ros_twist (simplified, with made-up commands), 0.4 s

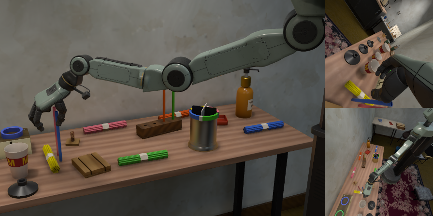R 736 539 193, 33 -9 -94, 25 97 0, 44, tips 19 25 149, 31 87 150, 8 87 150, -13 48 79. Camera -665 1116 814, 73 -58 -36, -62 -79 0

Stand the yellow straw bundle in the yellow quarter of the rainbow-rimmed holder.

twist: {linear: {x: 0.001, y: -0.001, z: -0.088}, angular: {x: 0.00, y: 0.00, z: 0.00}}
gripper: {position: 0.044}
thumb: {thumb_x: 0.000, thumb_y: 0.000, thumb_z: 0.000}
index: {index_x: 0.000, index_y: 0.000, index_z: 0.000}
middle: {middle_x: 0.000, middle_y: 0.000, middle_z: 0.000}
ring: {ring_x: 0.000, ring_y: 0.000, ring_z: 0.000}
